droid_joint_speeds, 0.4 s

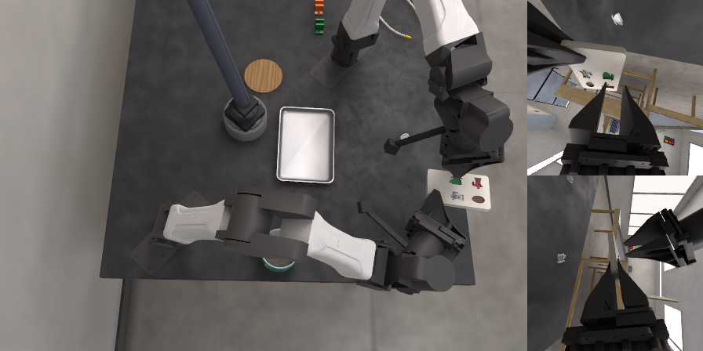R joints 29 38 99 -31 30 63, 422 94 117, 0 99 -14, -23 14 96, 8. L joints 27 0 107 39 114 48, 421 162 139, 64 14 -75, -42 89 -19, 28. Camera 317 -287 927, -20 22 -95, 74 67 0

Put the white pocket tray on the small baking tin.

[0.00, 0.00, 0.00, 0.00, 0.00, 0.00, 0.96, 0.02, -0.01, 0.11, -0.08, 0.09, 0.23, 0.63]
